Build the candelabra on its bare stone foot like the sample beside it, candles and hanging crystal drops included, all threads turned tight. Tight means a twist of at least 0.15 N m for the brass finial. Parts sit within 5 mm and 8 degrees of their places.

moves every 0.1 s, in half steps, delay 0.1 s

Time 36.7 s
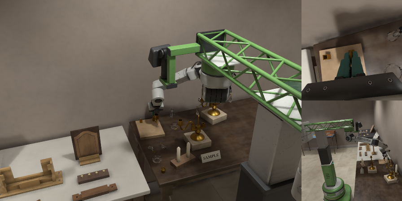C529 R498765681489587549598500522008e572667641

R539446502500480500500
R556444505498472499500
R565444505498468499500
R568446504498466499500
R570450500498464499500e580440476
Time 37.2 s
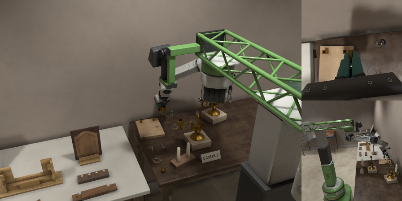C529 R511750682479587545590500543008e592651639

R569458493500464500500e578446471
R571466485500464500500
R570474478498464499500
R569480475498462499500
R566486469498462499500
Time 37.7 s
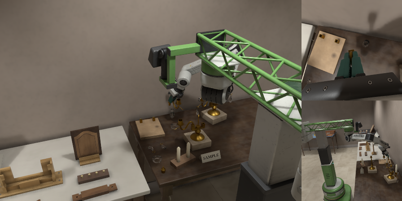C529 R528741679467587536573499568008e609641632

R566490464498462499500
R566494460500462500500
R568498456500462500500
R563500452498462499500
R561500448498462499500
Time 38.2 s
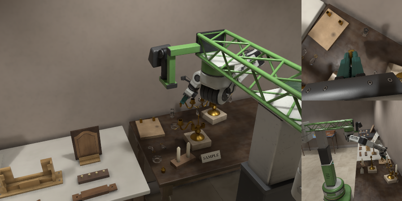C529 R546739670457588522546500589008e632647617

R557498446501464498500
R555500443501464498500
R549500440499462497500
R548500437498462499500
R544500433500462500500
